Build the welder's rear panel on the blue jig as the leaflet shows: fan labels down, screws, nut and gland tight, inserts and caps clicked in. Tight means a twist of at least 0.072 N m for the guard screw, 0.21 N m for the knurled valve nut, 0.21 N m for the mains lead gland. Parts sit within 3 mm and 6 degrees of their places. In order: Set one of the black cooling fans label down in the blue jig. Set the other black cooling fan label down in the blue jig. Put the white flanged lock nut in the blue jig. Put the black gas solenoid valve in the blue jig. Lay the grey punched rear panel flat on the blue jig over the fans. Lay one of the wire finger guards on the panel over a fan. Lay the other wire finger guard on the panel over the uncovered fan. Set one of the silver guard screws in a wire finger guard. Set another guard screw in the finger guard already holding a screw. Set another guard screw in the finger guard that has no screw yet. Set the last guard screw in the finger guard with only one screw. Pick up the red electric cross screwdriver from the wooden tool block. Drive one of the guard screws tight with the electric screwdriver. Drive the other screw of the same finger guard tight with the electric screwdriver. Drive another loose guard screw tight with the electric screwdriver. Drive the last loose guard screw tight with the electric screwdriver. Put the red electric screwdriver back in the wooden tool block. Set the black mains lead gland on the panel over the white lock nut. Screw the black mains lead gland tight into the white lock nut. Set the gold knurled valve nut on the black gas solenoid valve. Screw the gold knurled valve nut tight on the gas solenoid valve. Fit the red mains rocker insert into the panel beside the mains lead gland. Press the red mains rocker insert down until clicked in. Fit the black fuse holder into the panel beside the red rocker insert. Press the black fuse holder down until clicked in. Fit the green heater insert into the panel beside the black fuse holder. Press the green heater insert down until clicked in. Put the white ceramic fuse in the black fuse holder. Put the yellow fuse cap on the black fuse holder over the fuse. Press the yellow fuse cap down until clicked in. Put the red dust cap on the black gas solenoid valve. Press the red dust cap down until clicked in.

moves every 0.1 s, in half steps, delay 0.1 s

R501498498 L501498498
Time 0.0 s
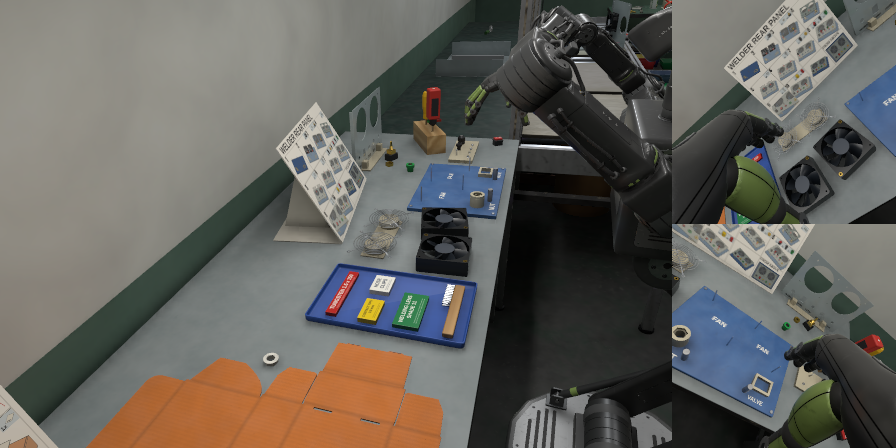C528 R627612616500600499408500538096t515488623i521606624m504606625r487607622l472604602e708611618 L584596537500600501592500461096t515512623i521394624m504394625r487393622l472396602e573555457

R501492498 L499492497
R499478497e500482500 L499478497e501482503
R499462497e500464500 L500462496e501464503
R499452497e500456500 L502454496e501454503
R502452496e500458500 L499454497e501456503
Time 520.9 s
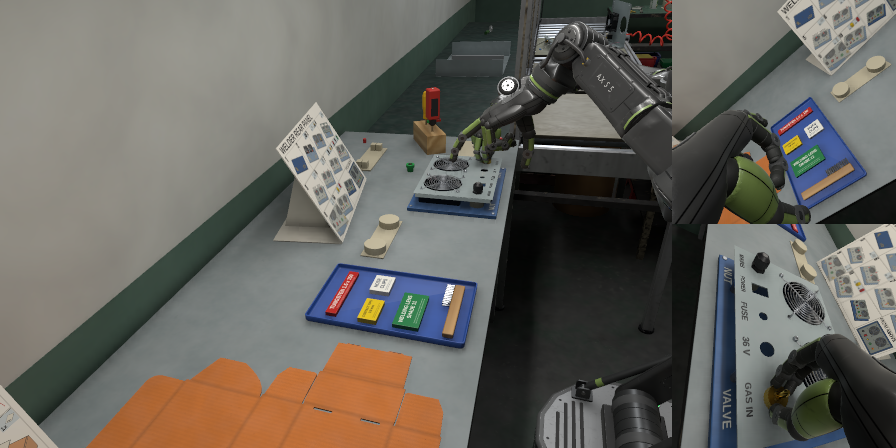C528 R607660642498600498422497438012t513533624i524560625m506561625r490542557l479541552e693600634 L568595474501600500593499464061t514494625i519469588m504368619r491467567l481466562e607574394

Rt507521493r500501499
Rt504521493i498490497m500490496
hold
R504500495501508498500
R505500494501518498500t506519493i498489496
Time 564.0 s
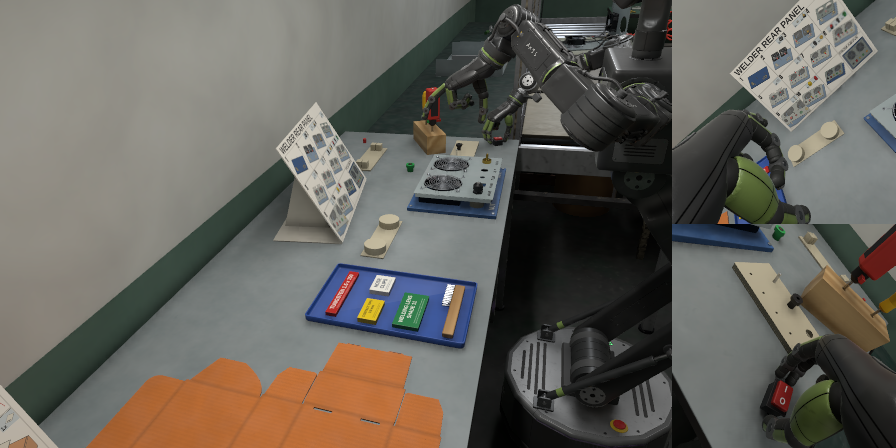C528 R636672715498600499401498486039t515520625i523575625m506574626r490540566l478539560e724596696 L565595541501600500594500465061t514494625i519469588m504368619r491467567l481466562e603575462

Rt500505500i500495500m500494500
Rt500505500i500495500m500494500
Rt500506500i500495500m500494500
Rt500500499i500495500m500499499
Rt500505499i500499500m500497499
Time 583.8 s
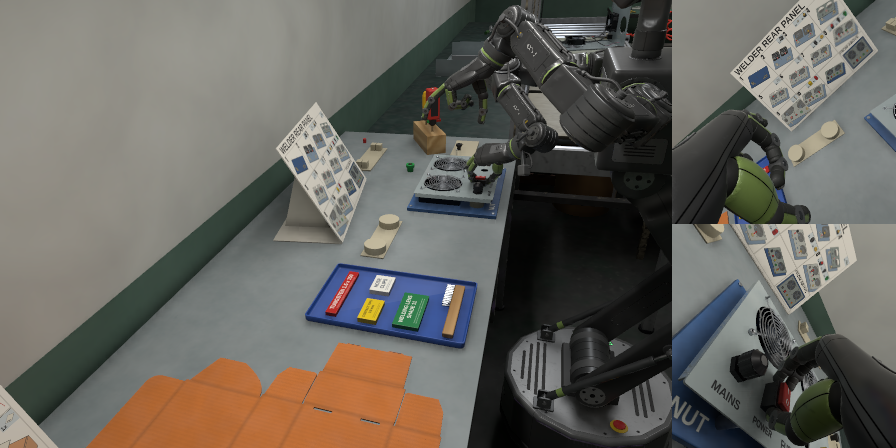C528 R591659599493588547408476532026t515527624i523569625m506568625r490543556l478542551e613594639 L564595541501600501594499465061t514494625i519469588m504368619r491467567l481466562e603574462

Ri500505500m500506500r500499505l500499504
Rr500499505l501499504
Rt500497501r500499505l501499504
Rr500499505l501499504
Rl501499503
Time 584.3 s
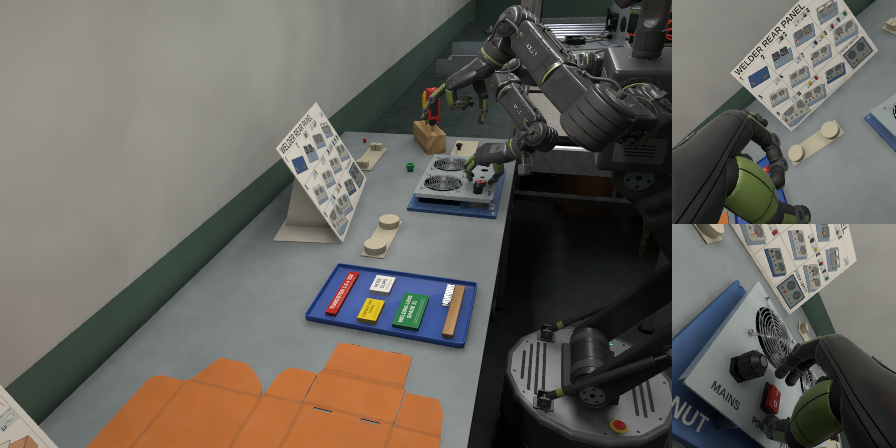C528 R591659599493588547408476532041t514519624i524575625m507575625r490541563l478540557e613594639 L564595541501600501594500465061t514494625i519469588m504368619r491467567l481466562e603574462

hold
hold
R503502503497500501500l500500501e501510507
R503498503489498499500e506520525
R502494505481498498500
R501492507474498499500
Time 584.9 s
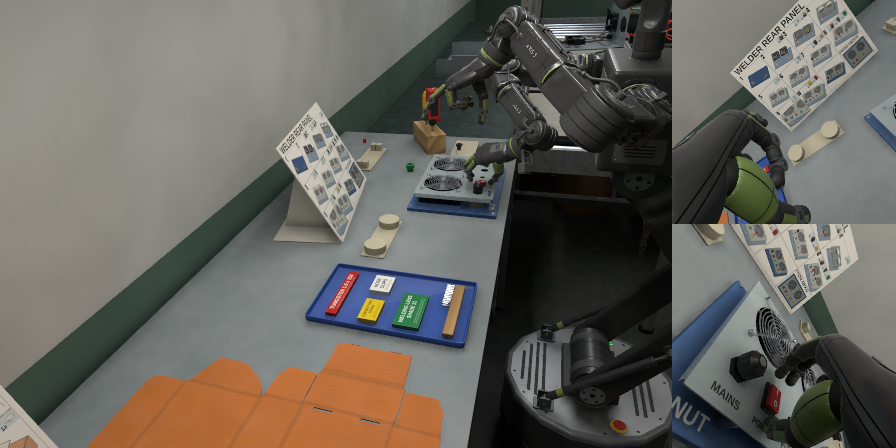C528 R591659599494590544408478533041t514519625i524575625m507575625r490540566l478539560e614596641 L564595541501600501594499465061t514494625i519469588m504368619r491467567l481466562e603575462

R502490505470496497500
R504488506469496497500e522496558
R504488506469496497500e524496557
R502488505470496497500e526498558
R502490505473496496500e527504552
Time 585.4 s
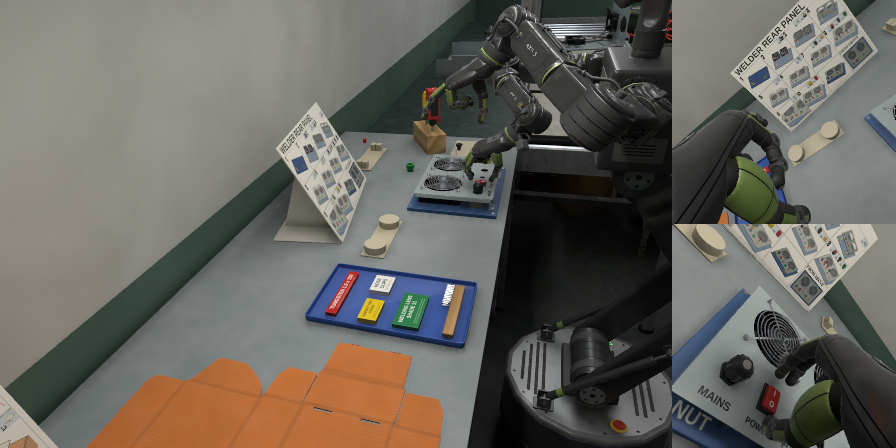C528 R591657600495598519407489534041t515519625i524575625m506575625r490540566l478539560e619596656 L564595541501600501594500465061t514494625i519469588m504368619r491467567l481466562e603574462

R502490505477498498500e524506539
R503496503483498499500e518508528
hold
hold
hold
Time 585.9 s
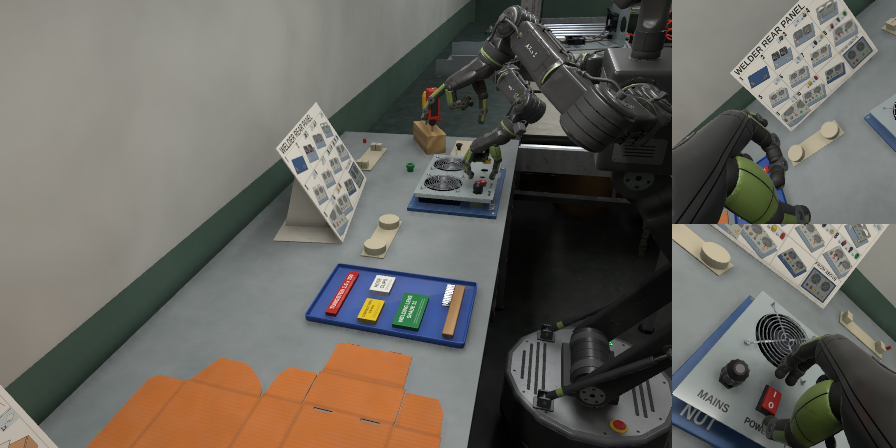C528 R591656600497600501406496534041t515519625i524575625m506575625r490540566l478539560e624597666 L564595541501600501594499465061t514494625i519469588m504368619r491467567l481466562e603575462

R502498501
Rt500506500i500495500m500496500
hold
Rt500506500i500495500m500496500
Rt500505500i500495500m500496500
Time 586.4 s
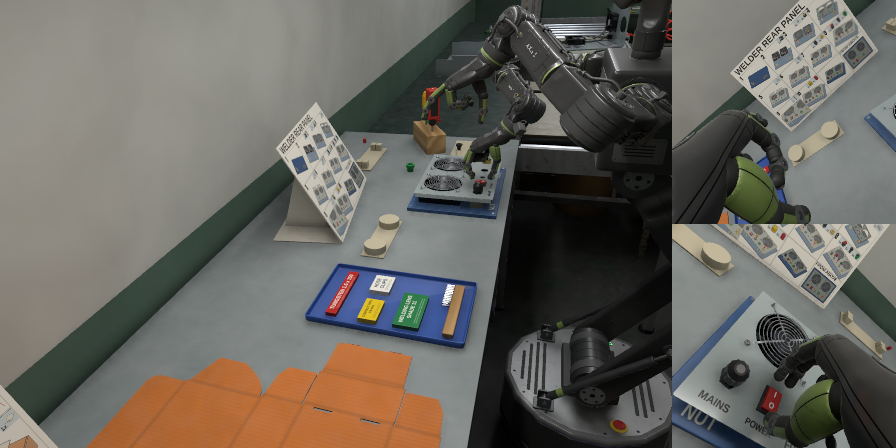C528 R591656600497600501406496533032t515524625i524571625m506571625r490540566l478539560e624597666 L564595541501600501594499465061t514494625i519469588m504368619r491467567l481466562e603575462

Rt500505500i500495500m500496500
Rt500505500i500495500m500496500
Rt500505500i500495500m500496500
Rt500505500i500495500m500496500
Rt500505500i500495500m500496500
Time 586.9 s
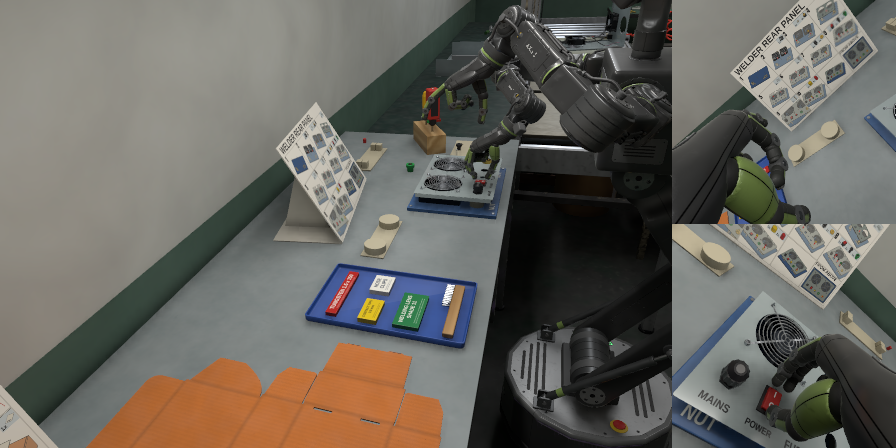C528 R591656600497600501406496533018t515531625i524564625m506565625r490540566l478539560e624597666 L564595541501600501594499465061t514494625i519469588m504368619r491467567l481466562e603575462

Rt500505500i500495500m500496500
Rt500506500i500495500m500496500
Rt500506500i500495500m500496501
Rt500506500i500494500m500495501
Rt500505500i500494500m500495500
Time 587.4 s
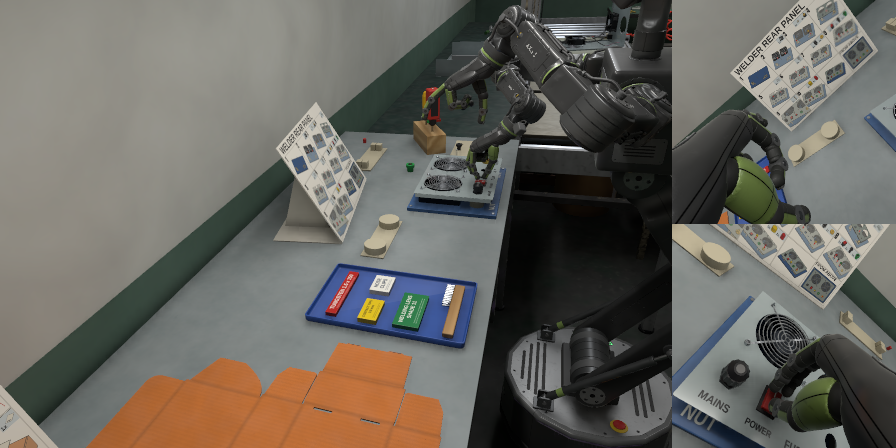C528 R591656600497600501406496533003t515539625i524556626m506559626r490540566l478539560e624597666 L564595541501600501594499465061t514494625i519469588m504368619r491467567l481466562e603575462

Rm500494499
Rt500501499i500498499
Rt501511496i498494498m499495498r500500499l500500499
Rt503527487i496487494m499489494r500500497l500500497
R503500503t505534482i495483492m499486491l501500497
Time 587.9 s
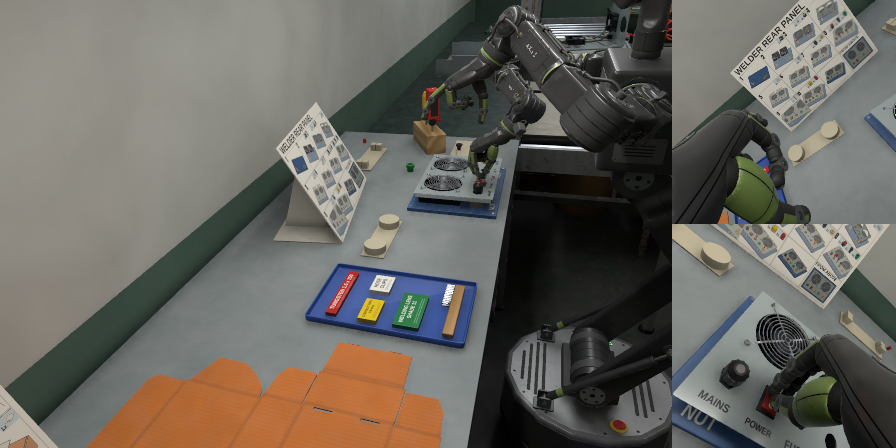C528 R591656600497600501406496533000t515544624i523551626m506552625r490540565l478539559e624597666 L564595541501600501594499465061t514494625i519469588m504368619r491467567l481466562e603575462

R503502503t504524488i497487494m499490494r500500497l501501497
Rt502513494i499492497m500495498r500500497l501501497
R502500501t501500500i499498500m502501501
R502500501t500496501i500499500m501502502r499500497l500500498
R502502501i499499500m500502501r499500497l500500498
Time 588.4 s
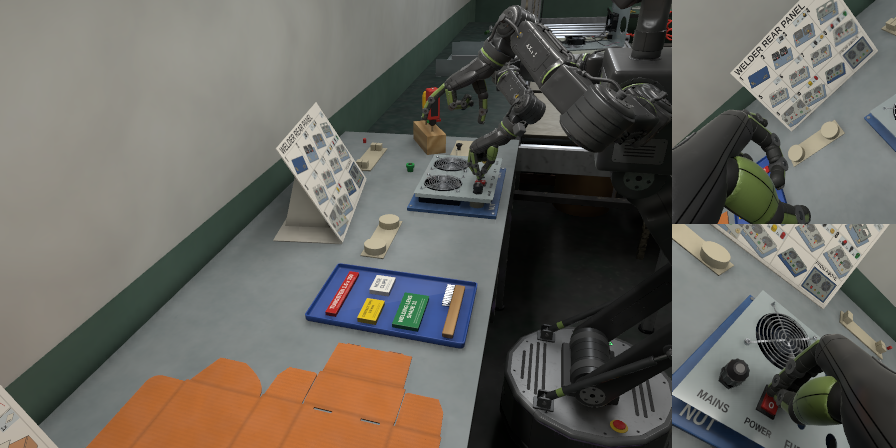C528 R591657600497600501406496533000t515549622i525551626m505551624r491540561l479540555e624597666 L564595541501600501594499465061t514494625i519469588m504368619r491467567l481466562e603575462

R503502503r500501498
Ri500499500r500501500l500501500
Rt499498500i500499500m500502501r500501501l500500501
R502500501
R502500501499500497500t499498500i500499500r500500501
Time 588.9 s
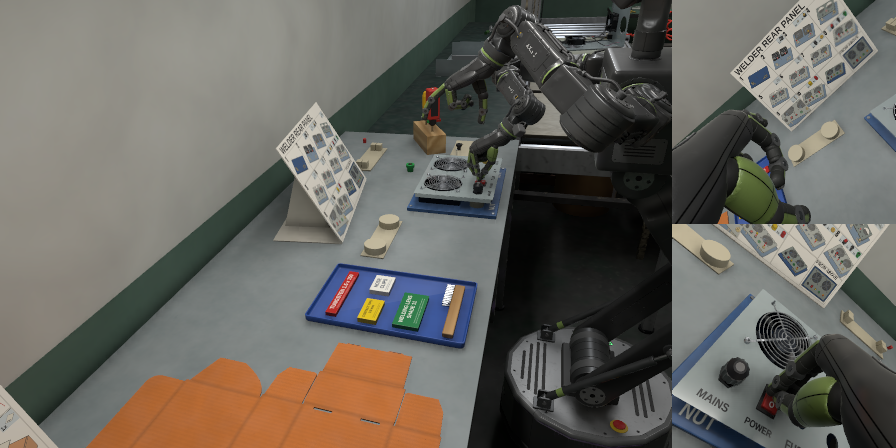C528 R591657600497600501406496533000t515547622i525551626m505552625r490541559l478541554e624598666 L564595541501600501594499465061t514494625i519469588m504368619r491467567l481466562e603575462

hold
Rt499498500m499502501l501500501
Rm499503501
Rt499498500
hold
